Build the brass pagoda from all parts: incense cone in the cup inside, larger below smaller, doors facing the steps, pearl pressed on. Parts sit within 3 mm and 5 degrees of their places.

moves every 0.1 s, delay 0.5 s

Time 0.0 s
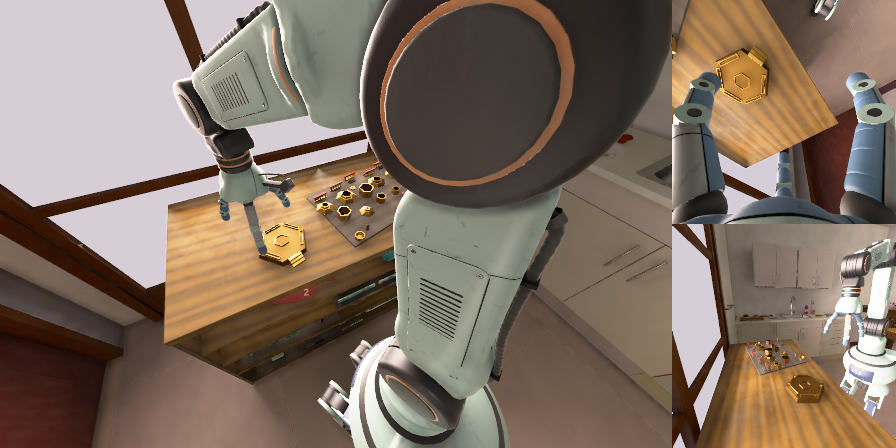C548 R455594334500600500434500425142t500418647i571541647m429541647e518509279 E451548

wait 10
R500501500
Re499495501
R500501500e498490502
Re496485503
R500502500e495483504
Re495480505
Re494480505
R500500500e494481505
Re495484504
R500499500e496488503
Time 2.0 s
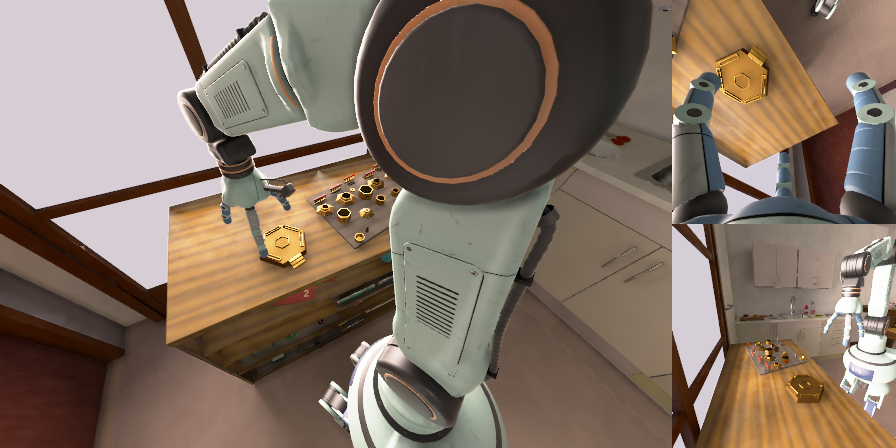C548 R455599334500600500434500425142t500418647i571541647m429541647e517508280 E451548

Re497492502
hold
hold
hold
hold
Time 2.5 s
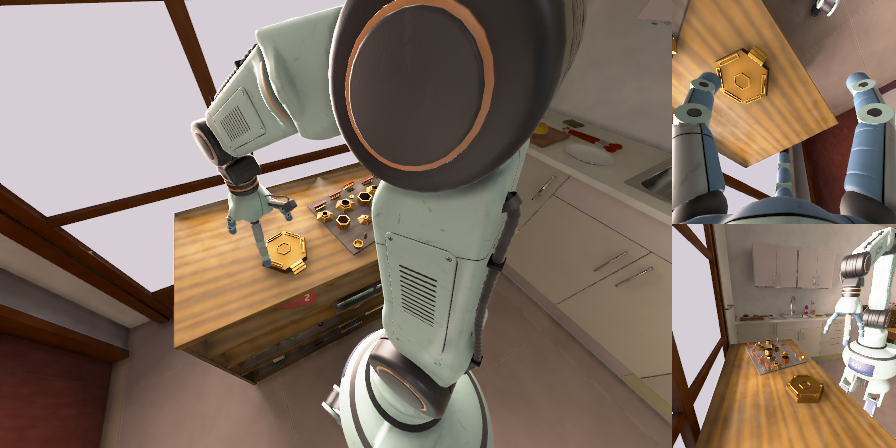C548 R454609334500600500434500425142t500418647i571541647m429541647e514509283 E451548

hold
E504500
E523501
E554503
E587504
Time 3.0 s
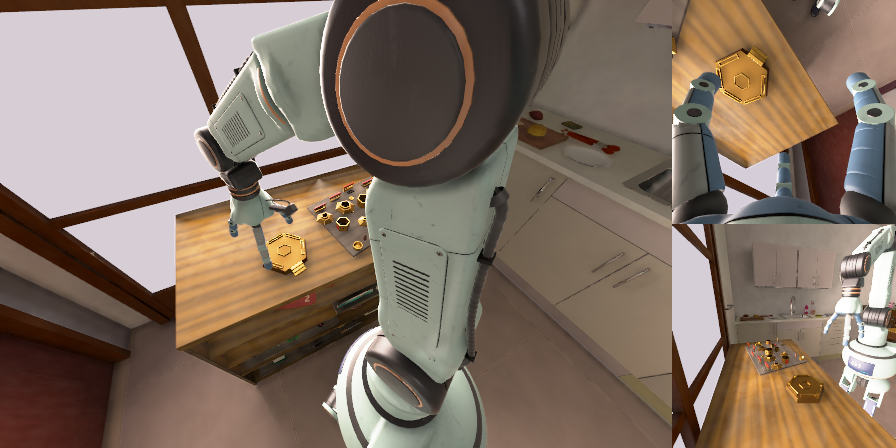C548 R454610334500600500434500425142t500418647i571541647m429541647e513509283 E451548

R500500500 E611505
E620505
E611505
E586504
hold
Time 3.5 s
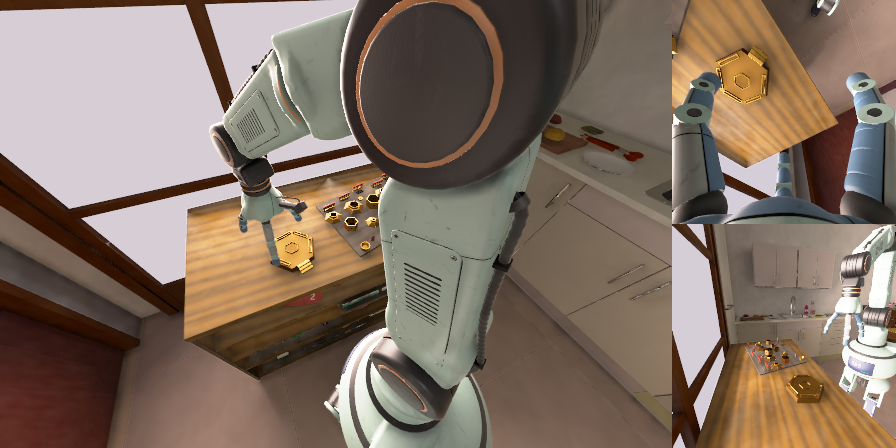C549 R468610339500600500425500434142t500418647i571541647m429541647e520509281 E459548

hold
hold
hold
hold
hold
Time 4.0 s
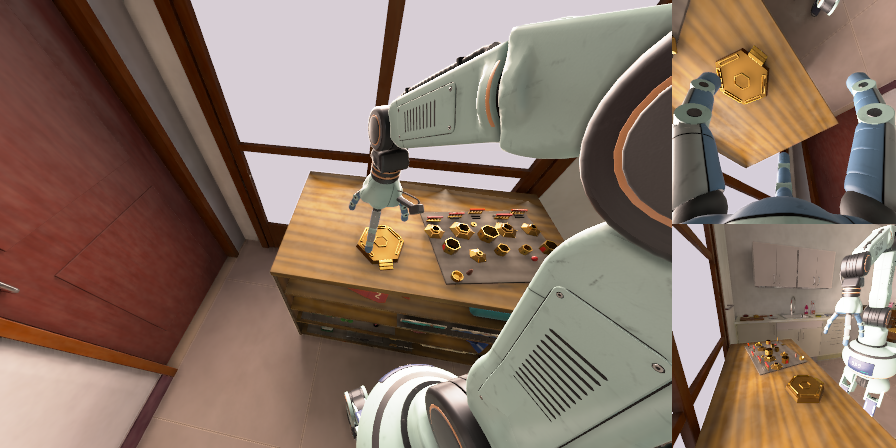C550 R533609338500600500401500484142t500418647i571541647m429541647e546509261 E491550

hold
R499505500t500508500i493496500m507496500
R496510499500501500500t500512500i490494500m510494500
R490514497500504500500t500511500i490494500m510494500
R484516495500506500500t500509499i491495499m509495499
R480519493500507500500t500506500i491495500m509495500
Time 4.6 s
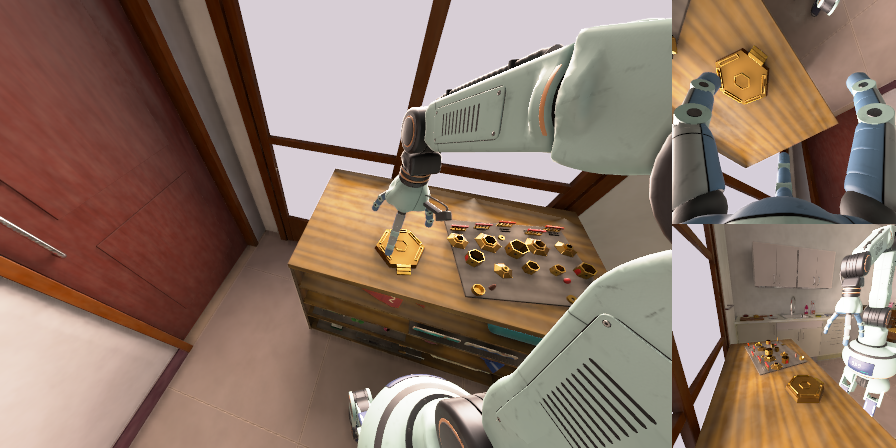C550 R539609337500600500401500489142t500418647i571541647m429541647e548509259 E494550

R478521492500508500500t500505500i490495500m510495500
R476524492500509500500t500505500i490494500m510494500
R476524492500509500500t500507500i490494500m510494500
R476525492500509501500t500508500i490494500m510494500
R476525492500509501500t500508500i490494499m510494499
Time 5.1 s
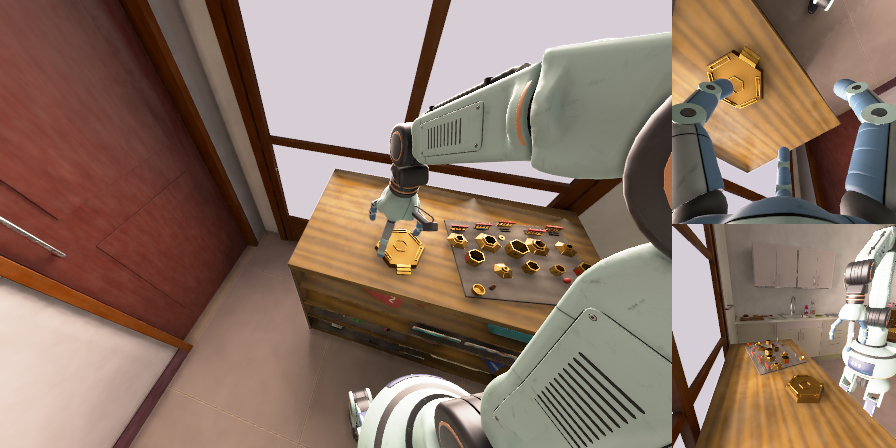C550 R533617335500600500400500497116t500433647i557533647m443533647e546509262 E494550

R476526492500509500500t500508500i490494496m510494496
R476526492500509500500t500508500i490494491m510494491
R476525492500509501500t500509500i488493487m512493487
R476524492500509501500t500510497
R476523492500509500500t500512492i496498494m504498494
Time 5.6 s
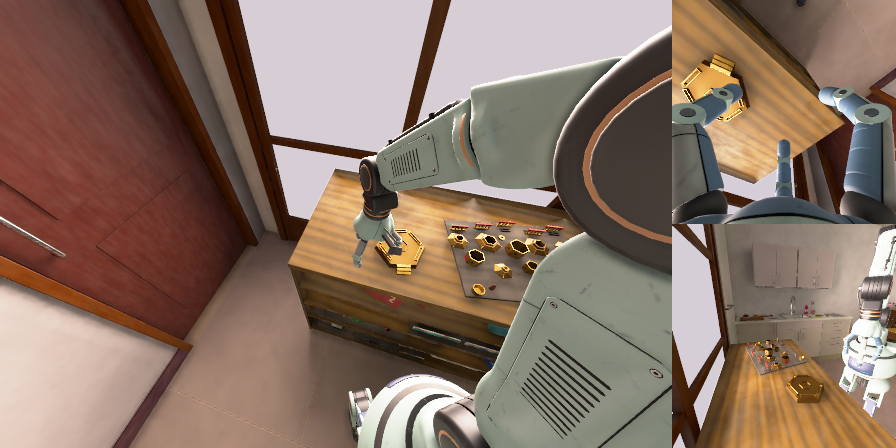C550 R520630330500600500401500514087t500443647i542524647m458524647e541512268 E494550

R477522492500508500500t500512489i498499498m502499498
R479520493500508501500t500512490i500500499m500500499
R482518494500507501500t500511497i492495496m508495496
R489515496500504500500t500498503i499500500m501500500
R494511498500502500500t500498500
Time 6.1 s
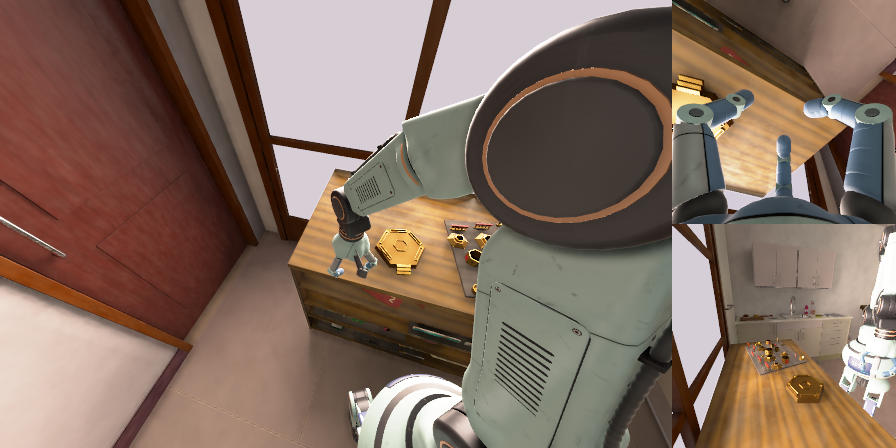C550 R506644326501600500405501531054t500458644i527516633m473516633e533516276 E494550

R498506499t500501497i498499500m502499500
R500502500t500511493i489493494m511493494
Rt500502497i501500500m499500500
Ri505503502m495503502
hold
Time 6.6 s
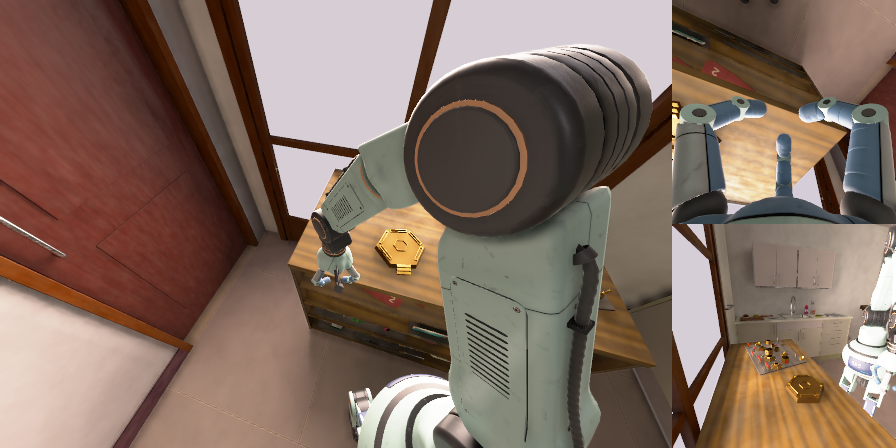C550 R498653323501600500408501540044t500467638i524514632m476514632e527521281 E494550

Rt500498500 B500499499
B500497498
B499493495
B499488492
B499484490
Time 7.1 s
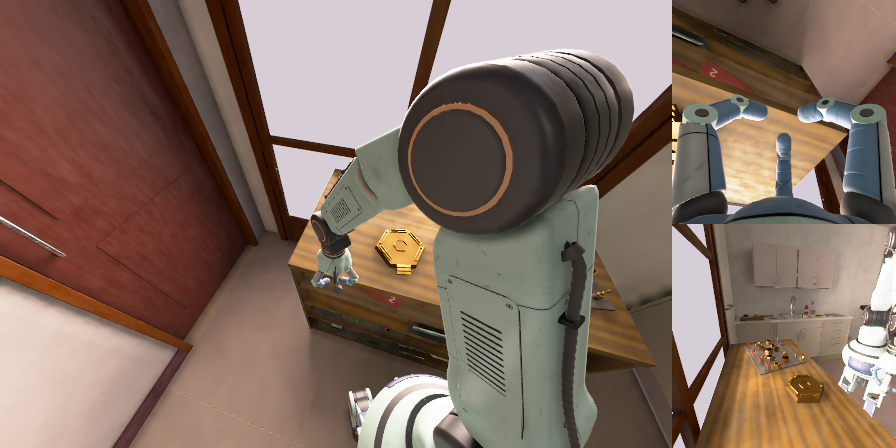C550 R498654323500600500409500540040t500471633i524514632m476514632e527521282 E494550

B498481487
B498478485
B498475483
B497472481
B497470479
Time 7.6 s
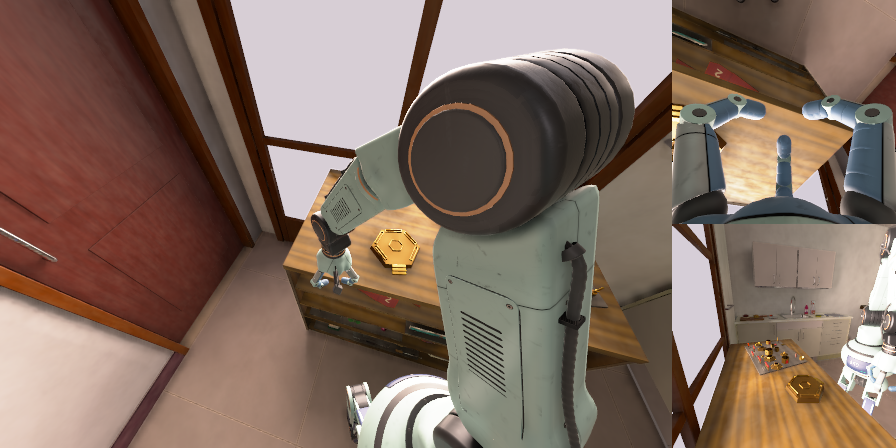C550 R498654324500600500409500540046t500469633i526515633m474515633e527521282 E494550

B497467477
B497465475
B496464475
B496463474
B496462474
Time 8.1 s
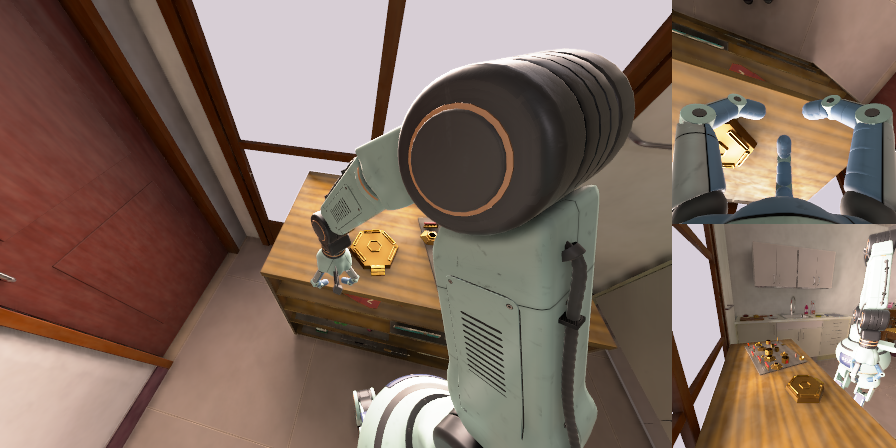C550 R498654323500600500408500540046t500469633i526515633m473515633e525521281 E494550

B496461473
B496461473
B496462474
B496463475
B496464475
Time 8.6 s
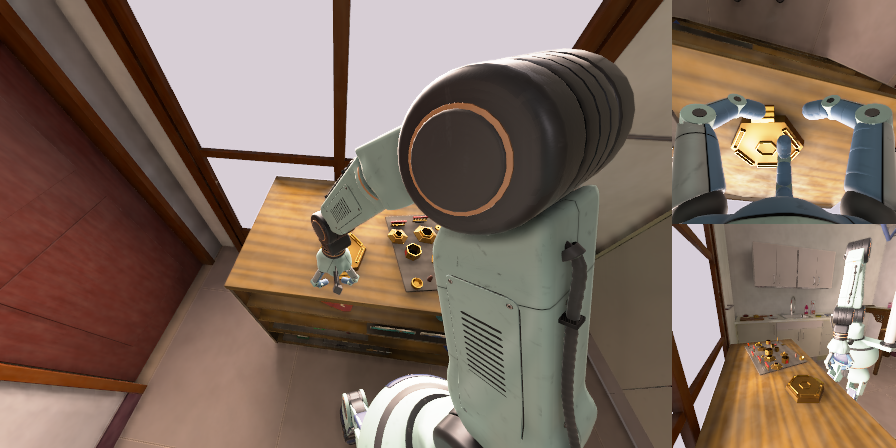C550 R498654324500600500408500540046t500469633i526515633m473515633e524521281 E494550

B497466476
B497467477
B497470480
B497473481
B498476483
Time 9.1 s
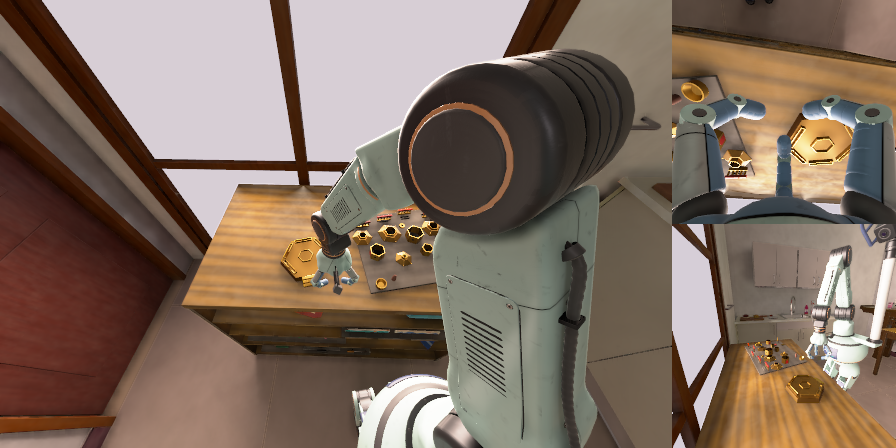C550 R498654323500600500408500540046t500469633i526515633m473515633e526521281 E494550

B498479485
B499483488
B499486491
B499490493
B499494496
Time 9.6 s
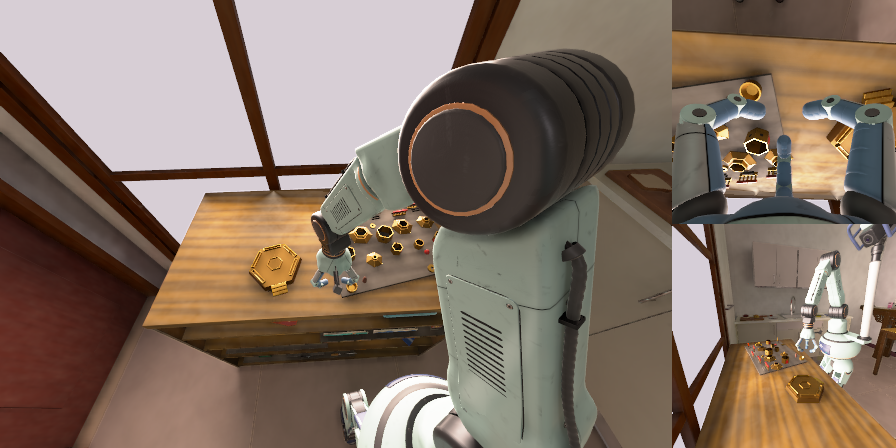C550 R498654324500600500408500540046t500469633i526515633m473515633e526521282 E494550

hold
hold
hold
hold
hold
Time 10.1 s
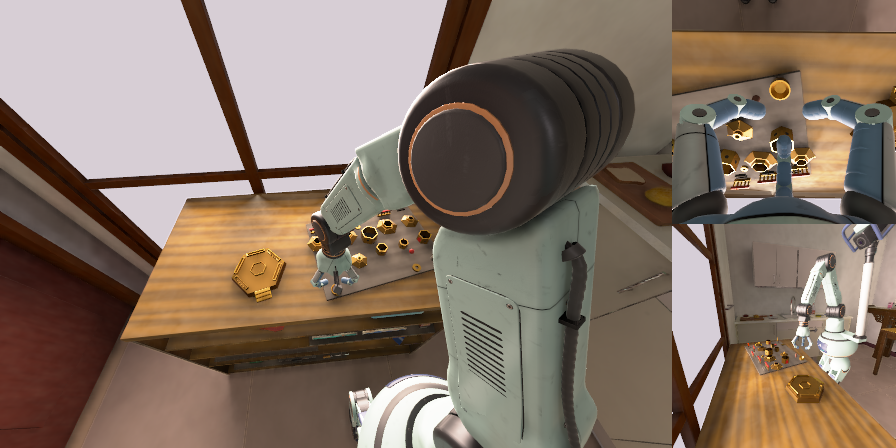C550 R498654323500600500408500540046t500469633i526515633m473515633e526521282 E494550

R500502500
R500503500
R500503500
hold
hold
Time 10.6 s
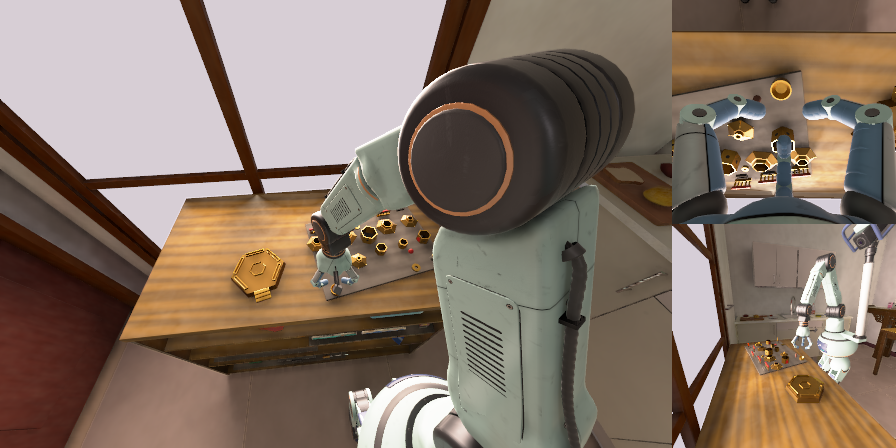C550 R498654323500600500408500540046t500469633i526515633m473515633e527521281 E494550

hold
R500505500
R501511500
R502514499
R502515499
R502517499
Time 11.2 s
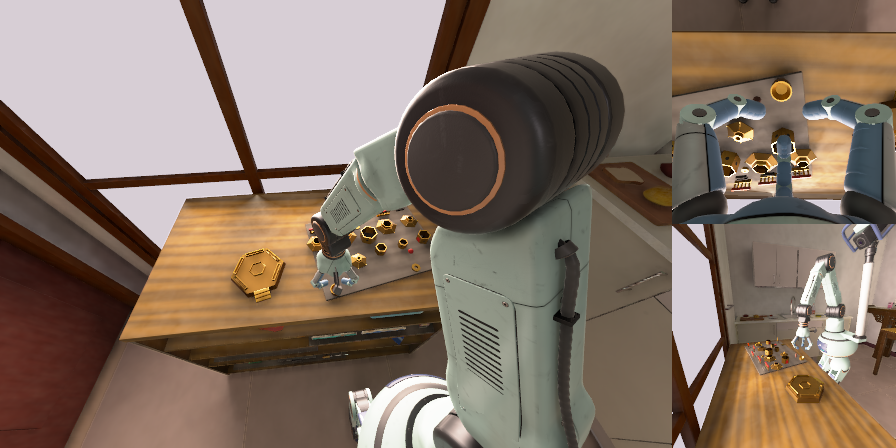C550 R498655323500600500408500540046t500469633i526515633m473515633e526521282 E494550

R502517499
R502515499
R501512499501500501500
R501509499
R500505500
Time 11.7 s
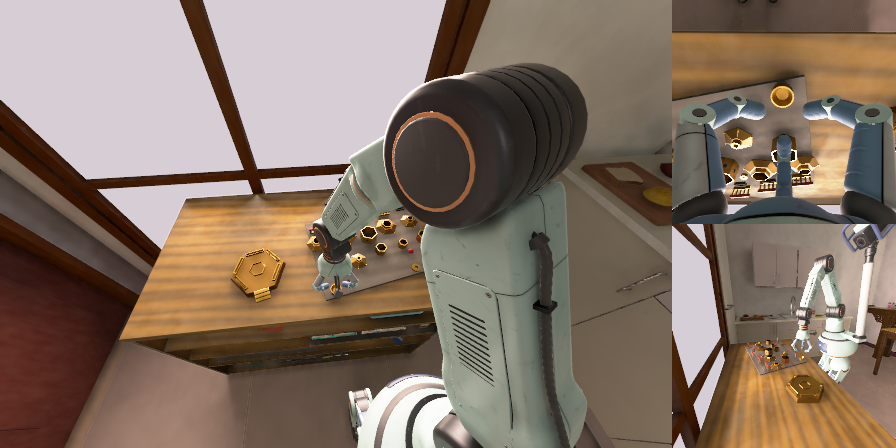C550 R499661323500600500408501540046t500469633i526515633m473515633e524525287 E494550

R500502500
R500501500
R500501500
hold
hold
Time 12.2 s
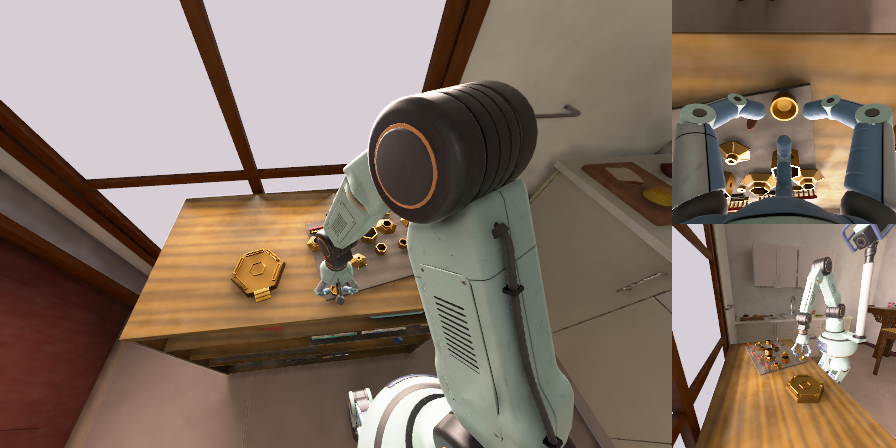C550 R500668323500600500408499540046t500469633i526515633m473515633e522528290 E494550

hold
R500504500
R500509499
R500511499
R500510500
R500508500
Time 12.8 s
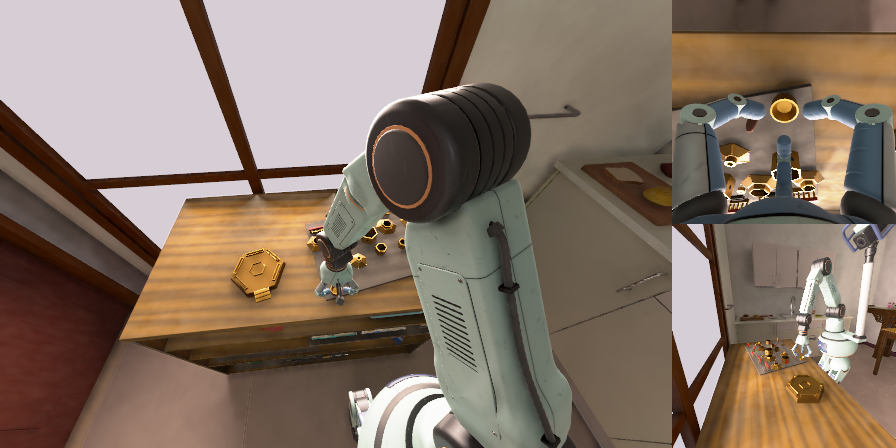C550 R500668323499600500408499540046t500469633i526515633m473515633e522528290 E494550

R500506500
R500503500
hold
hold
Rt500503500i496497500m504497500
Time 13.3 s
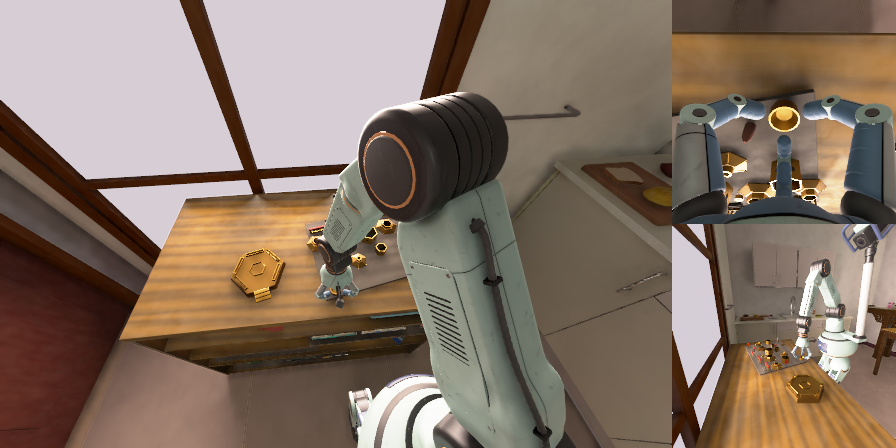C550 R500673323500600500408499540046t500469633i526515633m473515633e520532293 E494550

hold
Rt500506500i495497500m505497500
Rt500505500i495497500m505497500
Rt500505500i495498500m505498500
Ri499500500m501500500
Rt500500499i497498498m504498498
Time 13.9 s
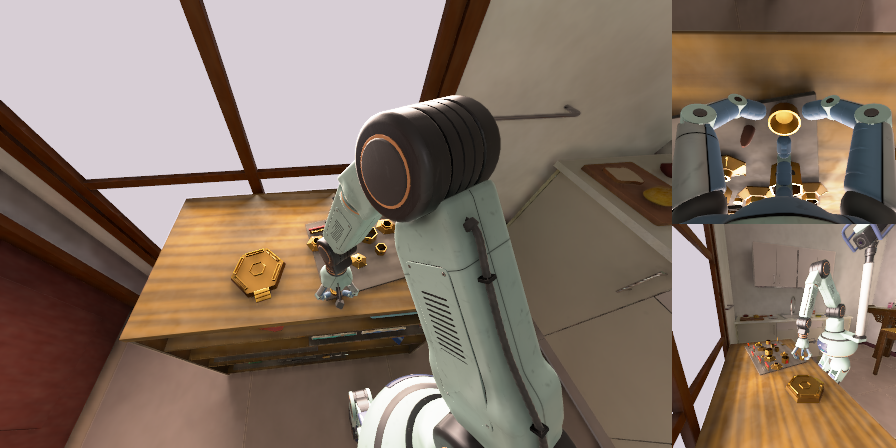C550 R500674323499600500408499540043t500471633i525514633m475514633e520532294 E494550

R500501500t500503497i493496495m507496495
R499500500t500505496i490494493m510494493
R497495501i490495495
R492490502m509496495
R479488505500498500500i492496496m509496496
R465489509500496500500
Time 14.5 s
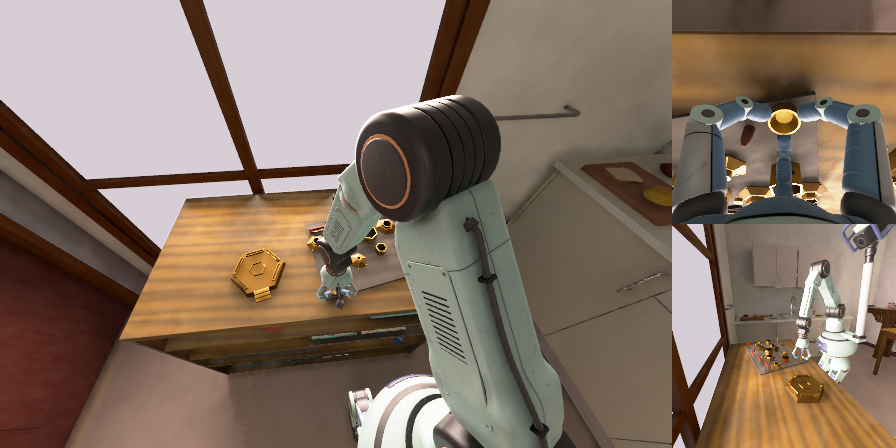C550 R500674323499600500408499540033t500476633i521512633m479512633e520532294 E494550

R455491512500495500500
R449492514500495500500
R447493514500494500500
R445494514500494500500
R446496514500494501500
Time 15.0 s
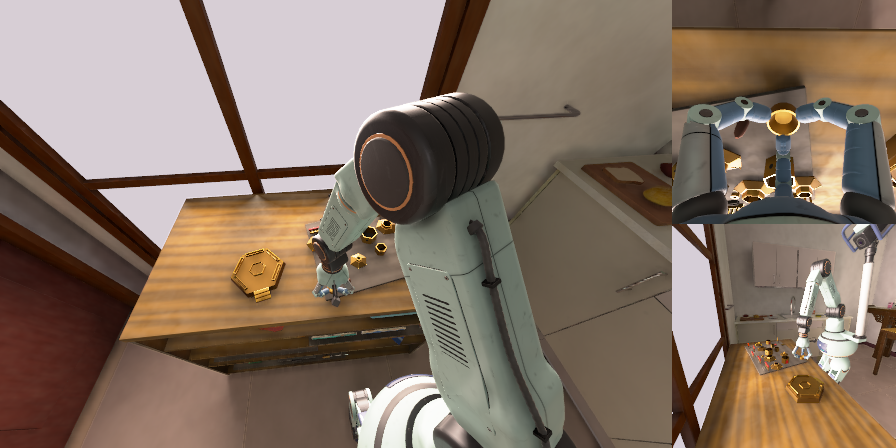C550 R493670324500600500408499539031t500476632i520511632m479511632e517531291 E494550

R446497514500494501500
R447498514500494501500
R448499513500495501500
R453500512501495501500
R461501510501496501500
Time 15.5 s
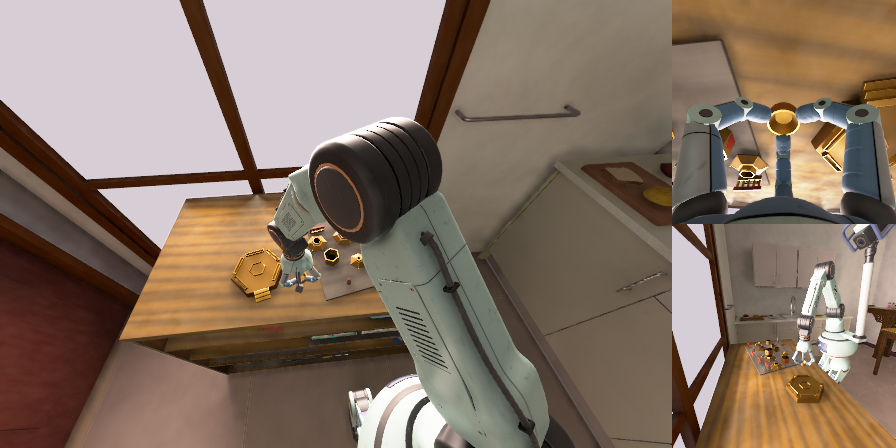C550 R465666332501600500404501529031t500476632i520511632m479511632e504540292 E494550

R474501506500497501500
R487501504
R495502502
R499503500501500500500
R500503500
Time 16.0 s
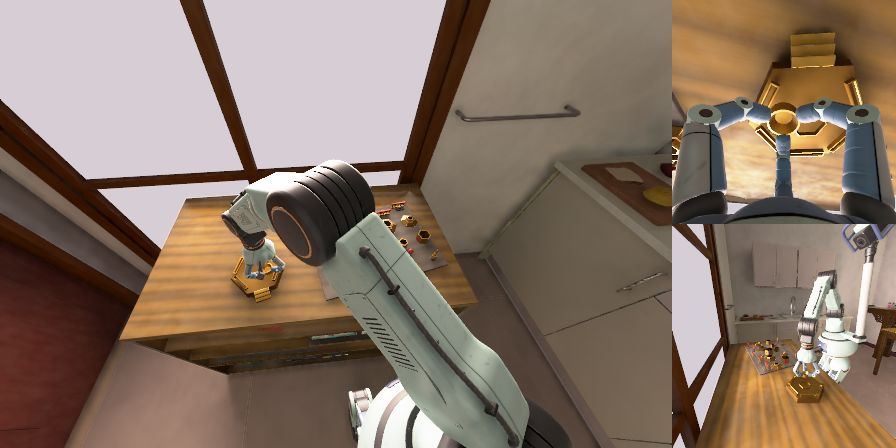C550 R438666339500600500402500519031t500476632i520511632m479511632e491554293 E494550

hold
hold
Ri492495496m509497496
hold
hold
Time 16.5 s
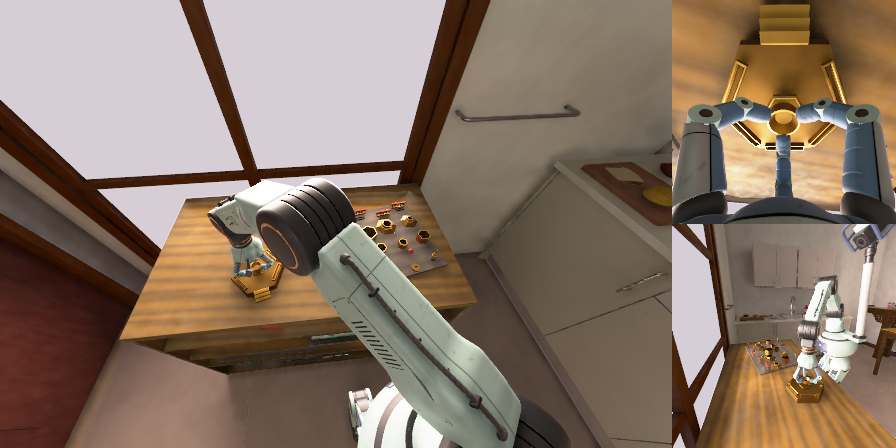C550 R433667340500600500401500517031t500476632i520511632m479511632e489558294 E494550

R499500501
R499501502499500500500
R498503502
R498504502499500499500
R499505502
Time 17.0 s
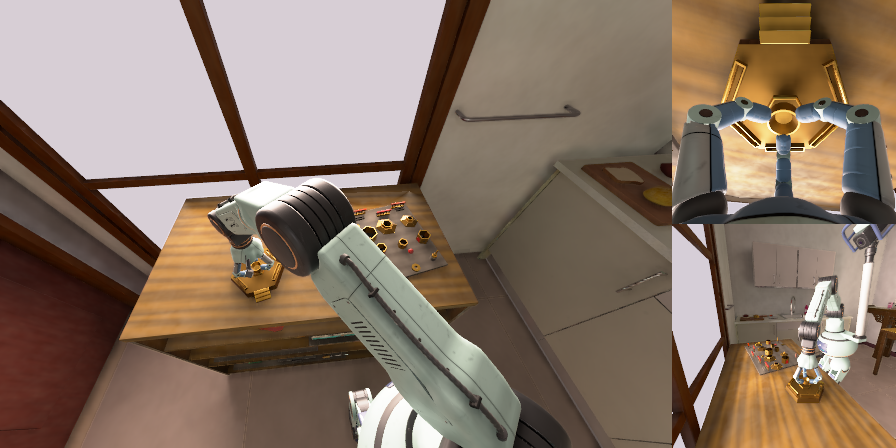C550 R433667340500600500401500517031t500476632i520511632m480511632e489558294 E494550

R500506501
R500505500
R500504500
R500503500
R500503500
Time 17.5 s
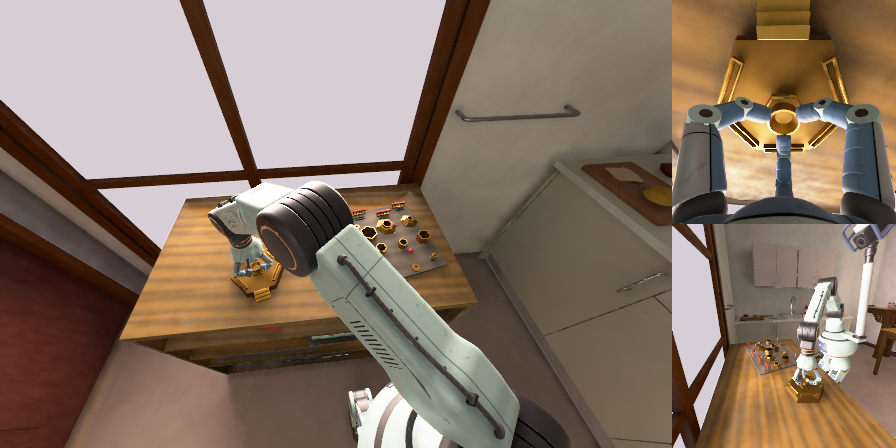C550 R432669341501600499401501517031t500476632i520511632m480511632e488561295 E494550

hold
hold
R500500500t500503498i494496496m506497497
Rt500501500i498498499m502499499
R500499500t500499500i501500500m499500500
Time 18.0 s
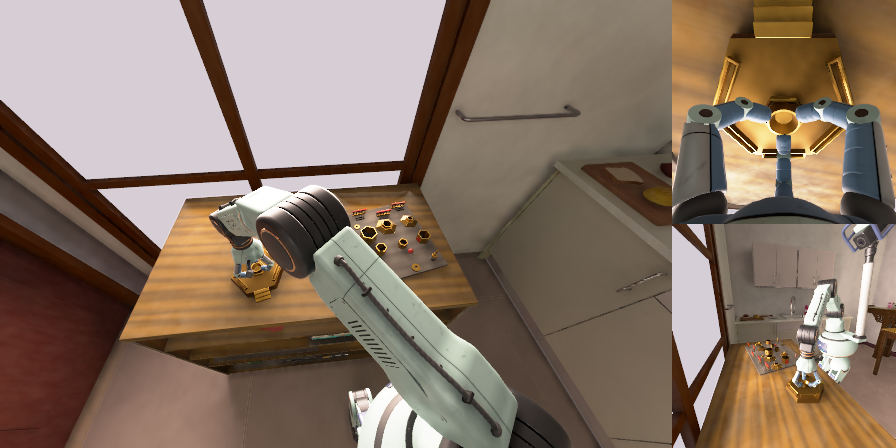C550 R432671342501600499401501517031t500476632i520511632m480511632e488562295 E494550

R500498500t500497500i503502500m497502500
R500495500t500496500i504503500m496502500
R502491500i503502500m497502500
R510489499500501500500i502502500m498502500
R519489498500502500500
R531491496500503500500m499501500
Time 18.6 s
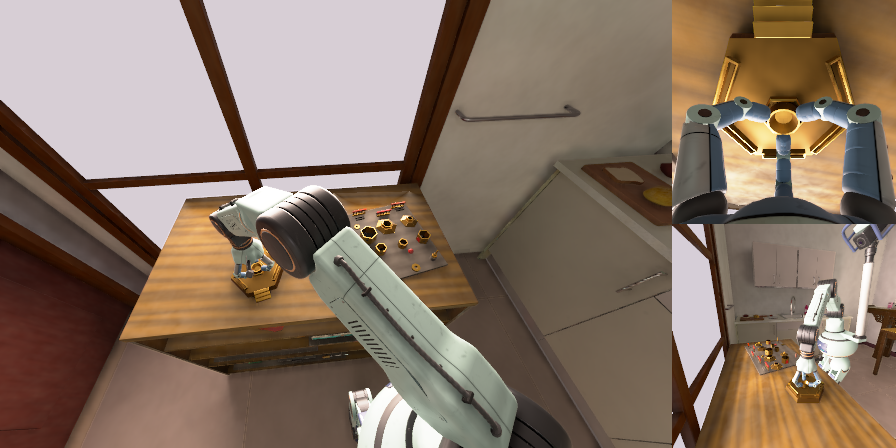C550 R432671342501600499401501517035t500474632i522511633m478512632e488562295 E494550

R542493495500504500500
R548495494500504500500
R550496493500504500500
R549497493500504499500
R550498493500504499500
